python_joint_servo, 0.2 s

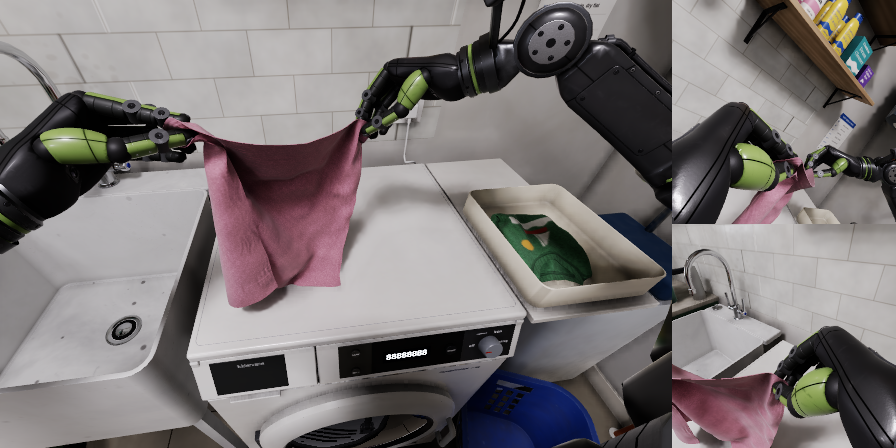R joints 89 68 -57 107 106 -59 40, 477 -197 1139, 2 67 -75, 96 19 19, 0, tips 15 44 122, 21 55 125, 4 54 124, -12 51 122, -28 53 109. L joints 120 63 -110 132 -38 -15 -147, 410 37 1197, -2 -100 -8, -94 4 -35, 0, tips 10 -41 124, 21 -49 125, 4 -52 127, -13 -47 122, -28 -49 110. Torso joints 342. Base. Head -18 42. Camera 101 -26 1318, 71 -23 -67, -31 -95 0
right.servo_j([1.546, 1.194, -1.003, 1.872, 1.849, -1.026, 0.704])
right.gripper.move(0.000)
right.move_thumb(0.015, 0.044, 0.122)
right.move_index(0.021, 0.055, 0.125)
right.move_middle(0.004, 0.054, 0.124)
right.move_ring(-0.012, 0.051, 0.122)
right.move_little(-0.028, 0.053, 0.109)
left.servo_j([2.103, 1.108, -1.927, 2.299, -0.660, -0.262, -2.572])
left.gripper.move(0.000)
left.move_thumb(0.010, -0.041, 0.124)
left.move_index(0.021, -0.049, 0.125)
left.move_middle(0.004, -0.052, 0.127)
left.move_ring(-0.013, -0.047, 0.122)
left.move_little(-0.028, -0.049, 0.110)
torso.move(0.342)
base.move(0.000, 0.000, 0.000)
head.move(-0.315, 0.732)

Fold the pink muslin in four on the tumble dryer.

right.move_thumb(0.016, 0.051, 0.120)
right.move_index(0.020, 0.048, 0.122)
right.move_middle(0.004, 0.052, 0.123)
left.move_thumb(0.016, -0.058, 0.118)
left.move_index(0.021, -0.041, 0.122)
left.move_middle(0.005, -0.044, 0.123)
